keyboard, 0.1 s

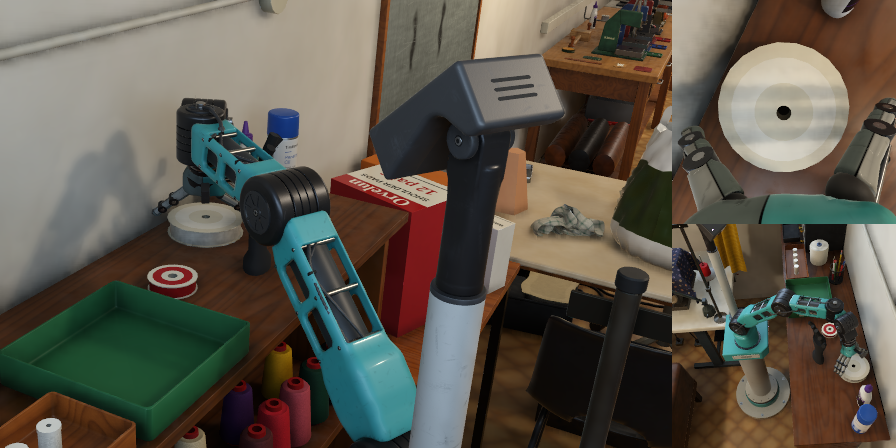R -194 632 1443, -3 92 39, 99 -3 15, 106, tips 0 -87 106, 19 88 107, 0 84 109, -19 85 109. Camera 669, 3 40 92, 100 -7 0

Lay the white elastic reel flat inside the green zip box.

> f2 w2 x1 thumb 0 2 3 middle 0 -2 2 ring 0 -2 2
